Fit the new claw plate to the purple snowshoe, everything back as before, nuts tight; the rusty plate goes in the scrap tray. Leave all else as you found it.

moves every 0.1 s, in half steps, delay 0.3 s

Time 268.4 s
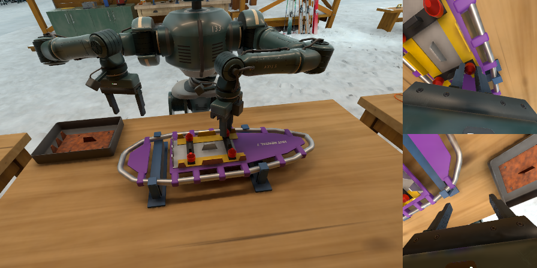C540 R435589385500600500402500518085e370547421 L514603371500600500555500583024e583555402

L502502501500618500500
L500502500502618501500
L500502500501618498500e499494497
L500502500500608500500
L500502500500568500500
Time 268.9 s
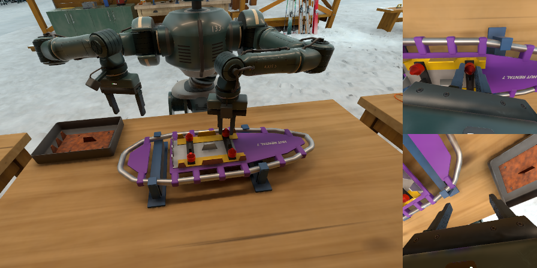C540 R435589385500600500402500518085e370547421 L514603371500600500599500487024e583555402

hold
hold
hold
L500502500500450500510
L500502500500400500504
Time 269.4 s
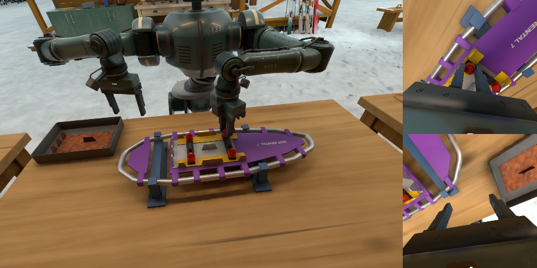C540 R435589385500600500402500519085e370547421 L514603371500600499554499416024e583554402

L500500500500384500500
L500498500500384500500e502496501
L500500500500384500500
L500500500500382500500
L500500500501382498500
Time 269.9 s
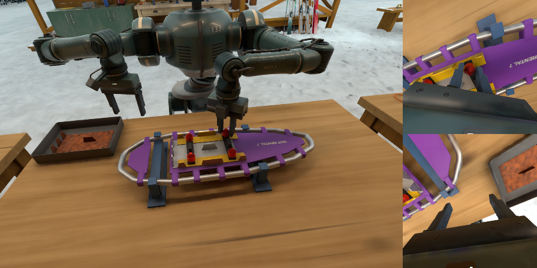C540 R435589385500600500402500518085e370547421 L515604371500600500587500451028e583555402

L500500500499382497500e499492497
L497498501498382499500
L489498509501384503500
L486498510501384503500
L497500501500384500500
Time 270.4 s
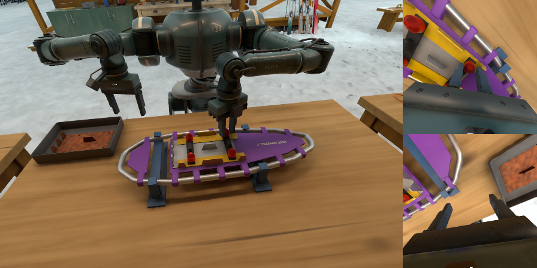C540 R435589385500600500402500518085e370547421 L516604370501600500575499566028e583554402

R502500501 L501502498500384500500e502498501
L500500500500382500500
L500498500500382500500
L500500500500384500500
L500500500498384499500e502498501
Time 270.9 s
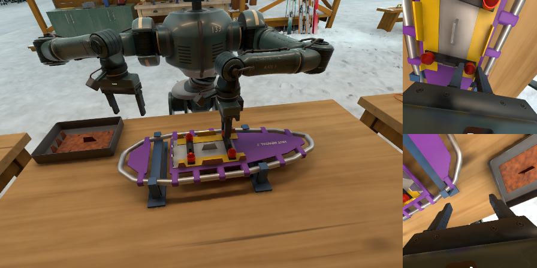C540 R435589385500600500402500518085e370547421 L514603371500600500474500597028e583555402

L500500500498382499500
L500500500500382500500
L502500501500384500500e500498500
L500500500500384500500
L500498500500382500500
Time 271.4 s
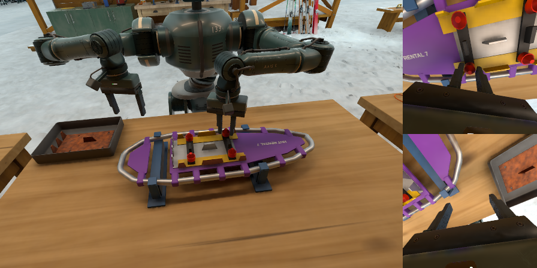C540 R435589385500600500402500518085e370547421 L514603371500600499402500519028e583555402

L500500500500384500500
L500500500498384499500e502498501
L500500500498382499500
L500500500500400500473
L500500500500482500500
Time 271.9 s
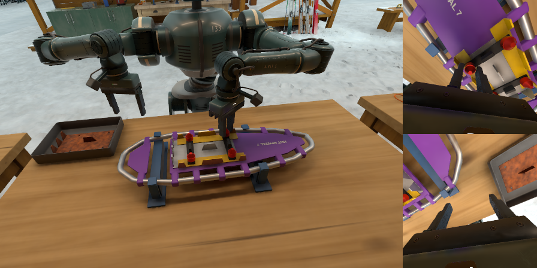C540 R435589385500600500402500518085e370547421 L515603371500600500440500420028e583555402

L500500500500570500500e502494501
L500500500500610500500
L500500500500618500500
L500500500502618501500
L500500500502616501500e502496501
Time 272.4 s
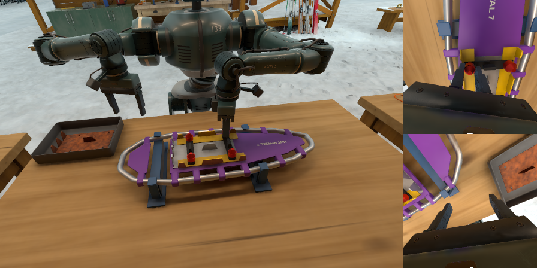C540 R435589385500600500402500519085e370547421 L515603371500600500485500401023e583555402

L499500502502616501500
L499500502500618500500
L499500502500618500500
L501500503502618501500e502498501
L501500503502616501500
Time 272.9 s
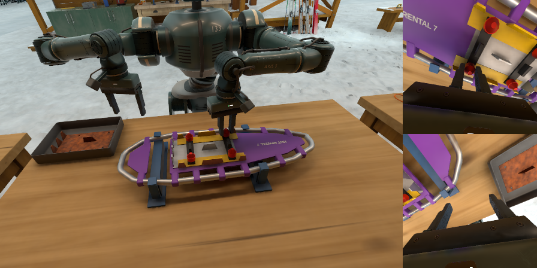C540 R435589385500600500402500518085e370547421 L514603371500600500405500470023e583555402

L502500501500616500500
L502500501500618500500e500498500
L502500501501618498500
L502500501501618498500
L502500501502616501500
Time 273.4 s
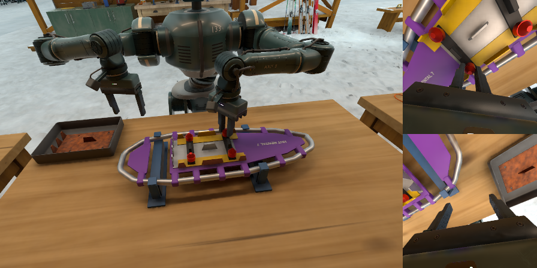C540 R435589385500600500402500519085e370547421 L514603371499600500440500580023e583555402

L502500501502616501500e502498501
L502500501500616500500
L502500501500618500500
L503500499501618498500e499492497
L503500499501616498500
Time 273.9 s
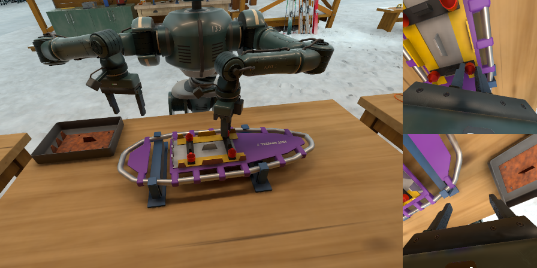C540 R435589385500600500402500518085e370547421 L514603371499600500546500589023e583555402

L503500499500616500500
L503500499500618500500
R500500500 L500500500500618500500
L500500500500616500500e502494501
L500500500500608500500
